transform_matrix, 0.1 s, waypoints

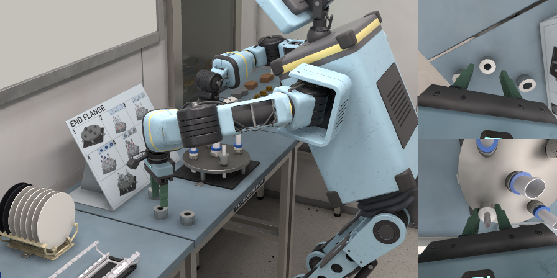R 504 -58 85, 0 1 -100, -22 98 0, 34. L 453 365 63, 0 0 -100, 78 -62 0, 59. Base. Camera -411 1769 908, 42 -83 -37, -90 -45 -1
right matrix: -0.976 -0.218 0.003 0.504 -0.218 0.976 0.005 -0.058 -0.004 0.005 -1.000 0.085; gripper: 0.034
left matrix: 0.620 0.784 -0.003 0.453 0.784 -0.620 -0.003 0.365 -0.004 -0.001 -1.000 0.063; gripper: 0.059
base: 0.000 0.000 0.000

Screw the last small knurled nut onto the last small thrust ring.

right matrix: -0.779 0.627 -0.001 0.504 0.627 0.779 0.013 -0.058 0.009 0.009 -1.000 0.083; gripper: 0.025
left matrix: 0.620 0.784 -0.003 0.453 0.784 -0.620 -0.003 0.364 -0.004 -0.001 -1.000 0.064
